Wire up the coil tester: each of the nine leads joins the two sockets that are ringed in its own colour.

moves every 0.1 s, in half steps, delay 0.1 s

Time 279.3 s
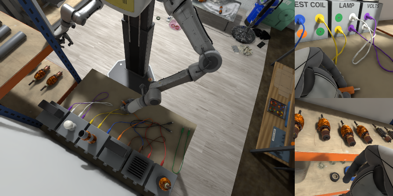C567 R372719438509598481410500456014t516530622i518572624m507547580r489544571e435680533 L480730336454578543568500574000t518461622i519437624m507453580r489457571e586642362

Lt501490497i500509496m500500497r500500497
Lt501491497i500508497m500500497r500500497
Lt501491497m500500497r500500497
Lt501491497m500500497r500499497
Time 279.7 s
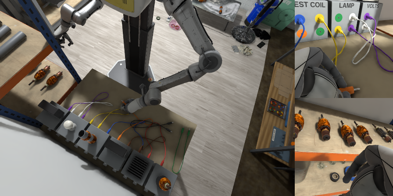C567 R372719438509598481410500456014t516530622i518572624m507547580r489544571e435680533 L480730336454578542568500574000t518461622i519438623m507453575r489457567e586642362

hold
Lt501491497i501509496m500500497r500499497
hold
Lt501491497m500500497r500499497
L498500505
Lt501491497m500499498r500499498
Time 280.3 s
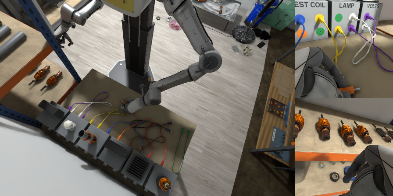C567 R372719438509598481410500456014t516530622i518572624m507547580r489544571e435680533 L480730336454578542568500574000t518461622i519438623m507453570r489455562e586642362

Lt501490496i501510495r500499499
Lt501487495i502512494m500499499
Lt501485494i502514492r500499500
L505498496t502482493i504517491
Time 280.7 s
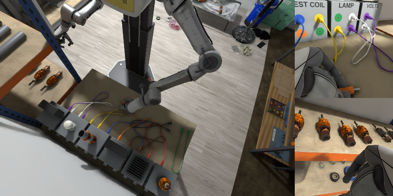C567 R372719438509598481410500456014t516530622i518572624m507547580r489544571e435680533 L480730336454578543568500574000t518460622i519438623m507452568r489454560e586642362

L516496486t502480492i504518490
L527488475t502479491i504519489
L536476470t501484493i503516492
L534466471t501490496i502510495m500499499r500500499
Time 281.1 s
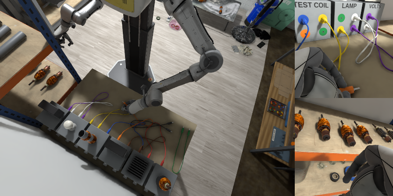C567 R372719438509598481410500456014t516530622i518572624m507547580r489544571e435680533 L483729334454578543568500574000t518460622i519438623m507452568r489453560e586639360

L522462479499496498500t501491497i502509496
L508460487500488500500t501491497
L501460491500478500500t501490497
L497462492498466501500t501489496i501511495r500500501
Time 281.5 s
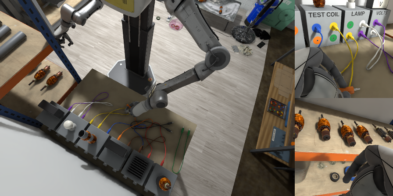C567 R372719438509598481410500456014t516530622i518572624m507547580r489544571e435680533 L487722328452578541565500576000t518460622i519438623m507451567r489453559e590632359

L495464491496456501500t501489496
L494466489496448501500t501487495i502513494
L492466488496444501500t501485494i503515492m500501501
L487468488496440501500t502483493i504517491e462624622
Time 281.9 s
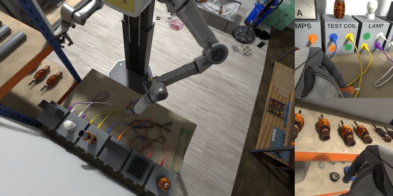C567 R372719438509598481410500456014t516530622i518572624m507547580r489544571e435680533 L486715325443578525541501591000t518460622i519438624m507451567r489453560e596648379

L485470488494438502500t502481491i504519489e438622613
L485472488494440500500t502478490i504520488
L484478491494440500500t502478490
L482486491491440499500t502479490
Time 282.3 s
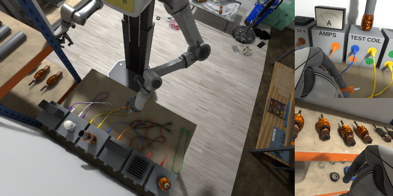C567 R372719438509598481410500456014t516530622i518572624m507547580r489544571e435680533 L484709321437578498501504600000t518460622i519438623m507452568r489453560e586671401

L480492492491440499500t502479490
L480498490490440497500t502479490e362570560
L477504489492440496500t502479490e359554546
L475510490492442494500t502479490e371538525
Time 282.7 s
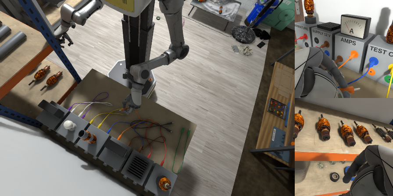C567 R372719438509598481410500456014t516530622i518572624m507547580r489544571e435680533 L482707318445578469461509592000t518460622i520438623m507452568r489453560e562688417

L473512490492442494500t502479490e394524493
L474514488491444493500t502479490e414512461
L473514484493446492500t502479490e424504440
L474520480494452494500t503479490e429498432
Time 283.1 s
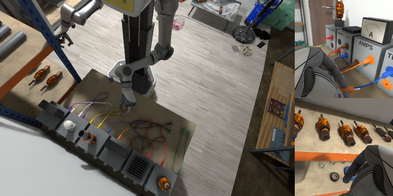C567 R371719438509598481410500456014t516530622i518572624m507547580r489544571e435680533 L478710314465577446428515568000t518460622i520438623m507452568r489453560e540693417

L472526476495458493500t503479490e434494432
L476530475498470494500t503479490e446492445
L481528477t503479490
L484530472500496500500t503479490
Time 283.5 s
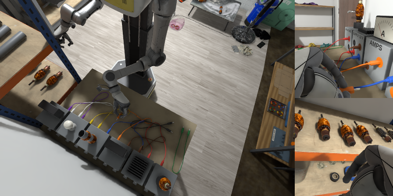C567 R371719438509598481410500456014t516530622i518572624m507547580r489544571e435680533 L474715309486576436412521544000t518460622i520438623m507452568r489453560e527692404

L480532461t503479490
L474530452t503481491i503518490
L472522451t502478490i503521488
L474512456500500500500t502478490
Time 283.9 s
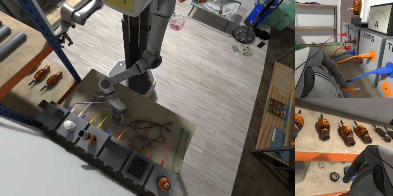C567 R372719438509598481410500456014t516530622i518572624m507547580r489544571e435680533 L470722301488576436412521542000t518460622i519438623m507452568r489453560e521691398

L479504465t502478490
L488500477t502478490
Lt502480491i503519489m500500499
Lt501485494i502514493m500499499r500500499
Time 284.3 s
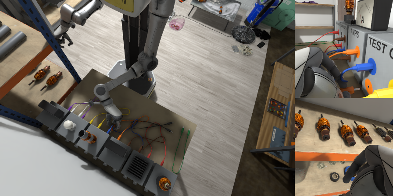C567 R371719438509598481410500456014t516530622i518572624m507547580r489544571e436680533 L465724293488576436412522541000t518460622i520439623m507452568r489453560e515688392

Lt501489496i501510495
Lt501489496
Lt501489496i502510495
Lt501489496r500500501
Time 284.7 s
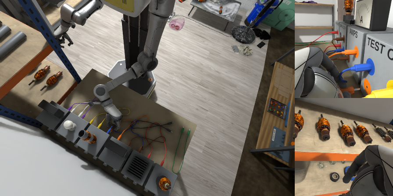C567 R371719438509598481410500456014t516530622i518572624m507547580r489544571e436680533 L465724293488576436412521542000t518460623i519438624m507451567r489453559e515688392

L502498499
hold
hold
L503498501
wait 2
L499498498502502499500
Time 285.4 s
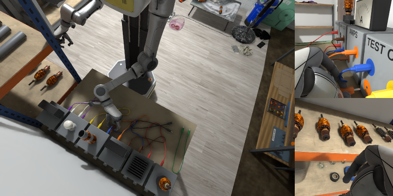C567 R371719438509598481410500456014t516530622i518572624m507547580r489544571e435680533 L465724293488576436412521542000t518460623i519438624m507451567r489453560e515688392

L498496494504502499500
L499494492504502499500
L499496492504502499500
L497496492
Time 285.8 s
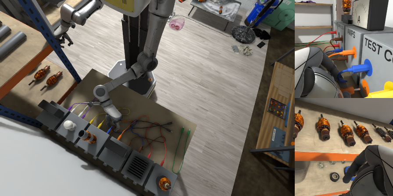C567 R371719438509598481410500456014t516530622i518572624m507547580r489544571e435680533 L465723292488577438412521543000t518460623i519438624m507451567r489453560e514688391

L495498493
L496498495e498496488
L498498494
L500498494
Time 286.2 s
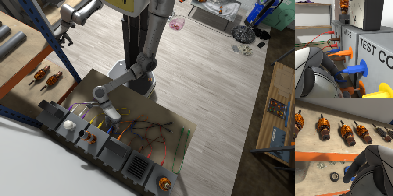C567 R371719438509598481410500456014t516530622i518572624m507547580r489544571e436680533 L464723290488578438413521544000t518460623i519438624m507451567r489453560e513687389

L499498496
L499498498
Lt501487495i502513494m500501501
Lt501489496i502511495
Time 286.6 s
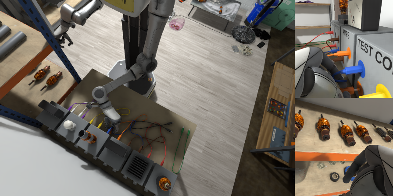C567 R371719438509598481410500456014t516530622i518572624m507547580r489544571e435680533 L464723289488578438413521544000t518460623i519438624m507451567r489453560e513687388

Lt501488495i502512494
Lt502484493i503516492
L499498498t502482492i503517490
L498498494t501485494i502514493
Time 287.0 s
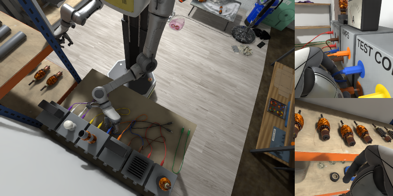C567 R371719438509598481410500456014t516530622i518572624m507547580r489544571e435680533 L464723289488578438413521544000t518460623i519438624m507452568r489453560e513687388

L495498493t502483493i502515492
L497498491t502480491i503518490
L495498487t502477490i504521488
L495500485t503475488i505523486
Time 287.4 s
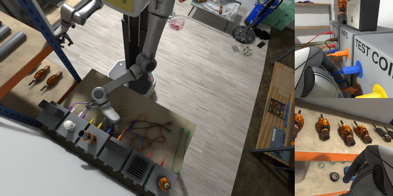C567 R371719438509598481410500456014t516530622i518572624m507547580r489544571e435680533 L463723288488578438413521544000t518460623i519439624m507452568r489453560e512686387

L492500484t504472486i504525483
L491500480t504469483i505527481
Lt504469484
Lt504469484
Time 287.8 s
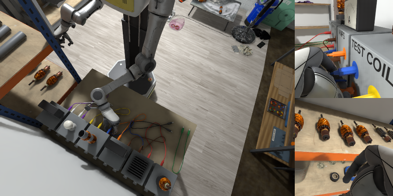C567 R372719438509598481410500456014t516530622i518572624m507547580r489544571e435680533 L462723286488578438413521544000t518461622i519439623m507452568r489453560e511685385

L496498489t504469484
Lt504469484
L497498491t504469484i506526482
L498498494t502478489i504519488m500500503r500501502
L501498497t500495497i501503497m500502507r500503507
L502498499t499508500i499491501m500501510r500502507
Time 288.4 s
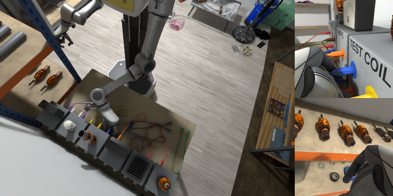C567 R372719438509598481410500456014t516530622i518572624m507547580r489544571e435680533 L462723286488578438413521544000t518461622i519440623m507452568r489454561e510685385

L502498499t498509500i498488501m500500506r500501506
Lt498510501i498488502m500500504r500501505
Lt499505501i498492501m500500503r500501504
L501498504t500501500i499495500
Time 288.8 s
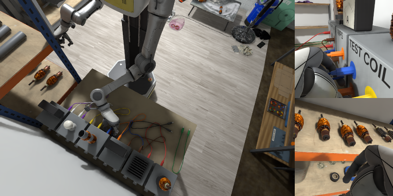C567 R371719438509598481410500456014t516530622i518572624m507547580r489544571e435680533 L462723286488578438413521544012t516469622i518429623m507453577r489456569e511685385

L504496505m500500502
L510496516i500499500
L519492529i500501500
L528480549i500502500
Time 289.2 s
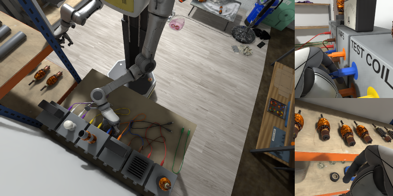C567 R371719438509598481410500456014t516530622i518572624m507547580r489544571e435680533 L463723287488578438413521544015t516470622i517424624m507453580r489457571e512686387

L537464561i500503500e558516531
L543446574503504501500i500503500e580514527
L549434578504512501500e587512535
L553442577510522503500e586514557
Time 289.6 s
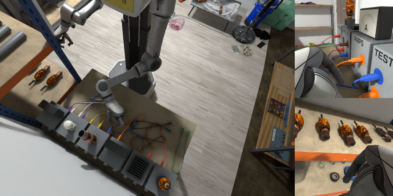C567 R371719438509598481410500456014t516530622i518572624m507547580r489544571e436680533 L469716299487578439413521545014t516470622i517427624m507453580r489457571e523689393

L554456570512528504500i500501500e585510561
L547472555511528502500
L538480542511524500500
L532486535511524500500
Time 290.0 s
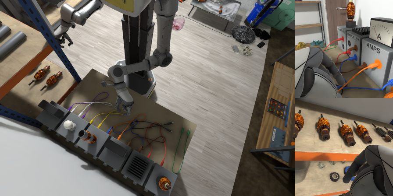C567 R372719438509598481410500456014t516530622i518572624m507547580r489544571e435680533 L479707313475582448422515561013t516470622i518428624m507453580r489457571e540691404

L532488537511526500500
L543488549514532497500e591478523
L554484562516540497500e614466523
L564486573517550494500e637448528
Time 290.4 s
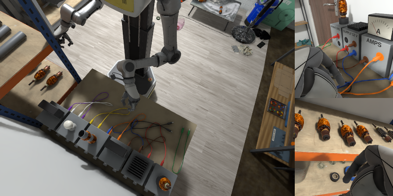C567 R371719438509598481410500456014t516530622i518572624m507547580r489544571e435680533 L486705322467586461435510575013t516470622i518429624m507453580r489457571e555689409

L566490578516556492500e646430529
L567494582515556488500e647410526
L567502582514554485500e638398525
L563524577510542481500e609408531
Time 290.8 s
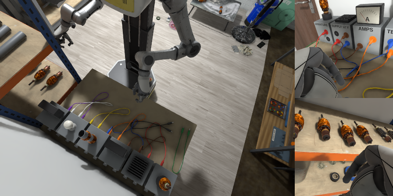C567 R372719438509598481410500456014t516530622i518572624m507547580r489544571e435680533 L499703338462591484467503594013t516470622i518429624m507453580r489457571e584676415

L559546570508530480500e573430538
L547560555504514482500e538464542
L538560542503506484500
L525550529502500489500
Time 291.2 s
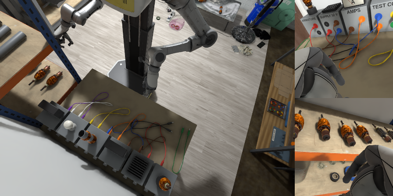C567 R372719438509598481410500456014t516530622i518572624m507547580r489544571e435680533 L511711353473596497490500599013t516470622i518429624m507453580r489457571e600661422

L518534521501500491500
L508518510
L503506503501500497500
L500500500
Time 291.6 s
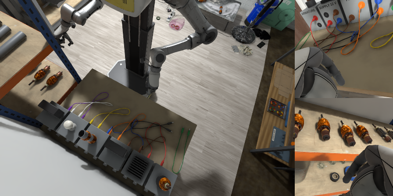C567 R372719438509598481410500456014t516530622i518572624m507547580r489544571e435680533 L516719357479598498490500600013t516470622i518429624m507453580r489457571e600661427

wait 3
L498498501
hold
hold
L498498501
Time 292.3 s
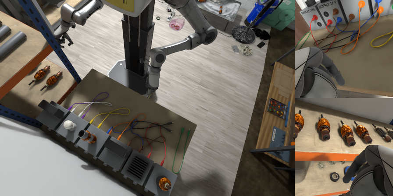C567 R372719438509598481410500456014t516530622i518572624m507547580r489544571e435680533 L516719357479598498490500599013t516470622i518429624m507453580r489457571e600661426

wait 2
B500501500
B500506500
B500512500
B500519500
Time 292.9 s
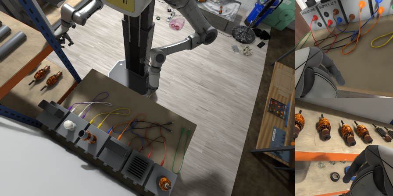C567 R372719438509598481410500456014t516530622i518572624m507547580r489544571e436680533 L516718357480598498490500599013t516470622i518429624m507453580r489457571e601661426

B500525500
B500532500
B500538500
B500543500
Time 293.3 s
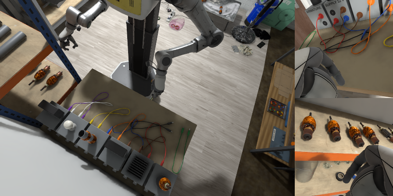C567 R382719432509598481410500456014t516530622i518572624m507547580r489544571e444680528 L526719351479598498490500599013t516470622i518429624m507453580r489457571e609661421

B500549500
B500554501
B500558501
B500562500
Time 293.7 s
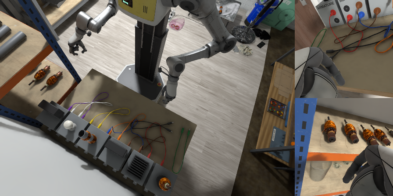C567 R400719422509598481410500456014t516530622i518572624m507547580r489544571e461680518 L544719341479598498490500599013t516470622i518429624m507453580r489457571e626661412

B500567500
B500570500
B500572501
B500574500
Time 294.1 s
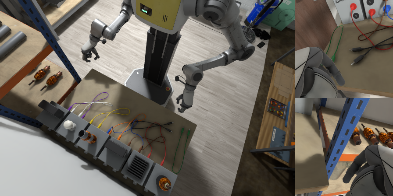C567 R424719408509598481410500456014t516530622i518572624m507547580r489544571e485680505 L568719328479598498490500599013t516470622i518429624m507453580r489457571e650661399

L500500500 B500576500
B500578500
B500577501
B500577501
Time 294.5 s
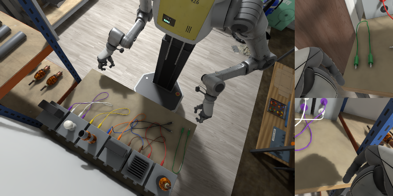C567 R452719393509598481410500456014t516530622i518572624m507547580r489544571e512680490 L596719312479598498490500599013t516470622i518429624m507453580r489457571e677661384

B500576500
B500576500
B500574500
B500571501
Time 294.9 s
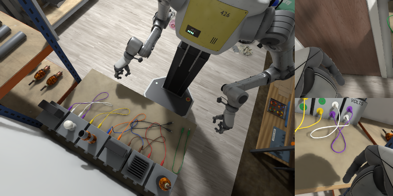C567 R479719378509598481410500456014t516530622i518572624m507547580r489544571e539680475 L623719297479598498490500599013t516470622i518429624m507453580r489457571e704661369

B500568500
B500565500
B501561500
B500556501
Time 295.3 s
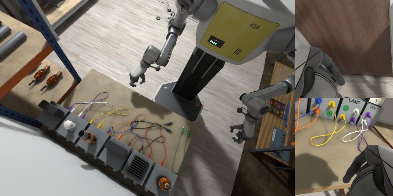C567 R504719364509598481410500456014t516530622i518572624m507547580r489544571e564680461 L648719284479598498490500599013t516470622i518429624m507453580r489457571e729661355

B500551500
B500546500
B500541500
B500535500
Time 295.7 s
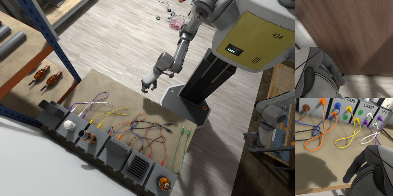C567 R521719354509598481410500456014t516530622i518572624m507547580r489544571e583680450 L666719274479598498489500599013t516470622i518429624m507453580r489457571e748661344

B500529500
B500523500
B500516500
B500509500
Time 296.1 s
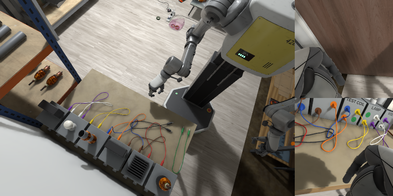C567 R531719348509598481410500456014t516530622i518572624m507547580r489544571e594680444 L676719268479598498489500599013t516470622i518429624m507453580r489457571e759661338

hold
hold
hold
hold
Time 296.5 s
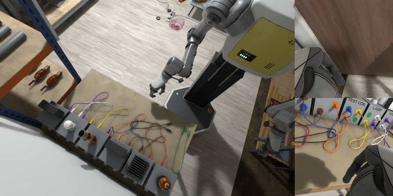C567 R532719348509598481410500456014t516530622i518572624m507547580r489544571e596680443 L676719268479598498489500599013t516470622i518429624m507453580r489457571e761661337

hold
R499486490497500499500e475500507
R493472481495500498500e452500509
R489456470490500495500e446506496
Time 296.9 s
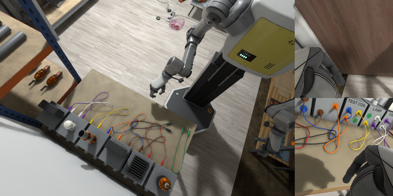C567 R532717346509598480410499456014t516530622i518572624m507547580r489544571e594680444 L677719268479598498489500599013t516470622i518429624m507453580r489457571e761661337

R488446460487500494500e453514481
R489440451487498492500e453518468
R491444444484492491500e447516466
R499462432483480487500
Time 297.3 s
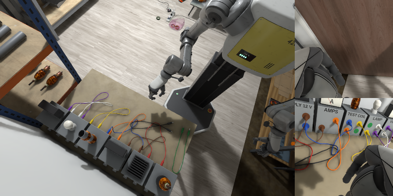C567 R530706337514595472411500455014t516530622i518572624m507547580r489544571e584683441 L677719268479598498489500599013t516470622i518429624m507453580r489457571e761661337

R507482423484466484500
R511502411484456480500
R512516402485450476500
R513532400487450471500
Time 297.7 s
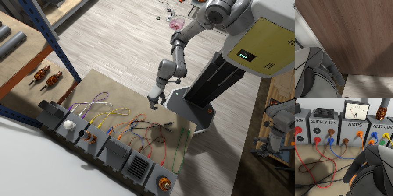C567 R533704320533589468425504434014t516530622i518572624m507547580r489544571e567684434 L677719268479598498489500599013t516470622i518429624m507453580r489457571e761661337

R513542404492454471500
R513550423496464476500
R515552442498474482500
R515546465499486490500
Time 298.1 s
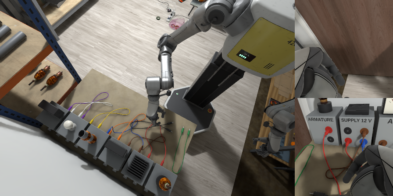C567 R536712303557579478449512415014t516530622i518572624m507547580r489544571e545682422 L676719268479598498489500599013t516470622i518429624m507453580r489457571e761661337

R513534483498494494500
R509520497
R504508501
hold
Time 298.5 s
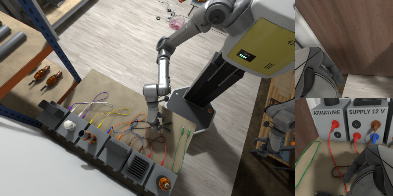C567 R539718299561577480454513412014t516530622i518572624m507547580r489544571e543683417 L677719268479598498489500599013t516470622i518429624m507453580r489457571e761661338

hold
R509504497t500501501i500498500
R523506492t501504501i500495500
R537512485501498502500
R545516482t501507498i501493497m500500499r500500499
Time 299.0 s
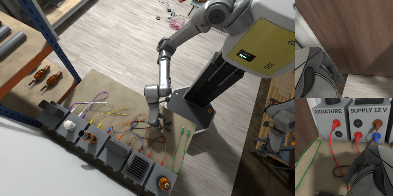C567 R541719298561577480454513412012t516531623i518570624m507547580r489544571e545684416 L676719268479598498489500599013t516470622i518429624m507453580r489457571e761661337

R543524483t500502500i500499500m500500501r500499500
R533528486m500500501
R521528493m500500501r500500501
R509526497498500501500t500499500
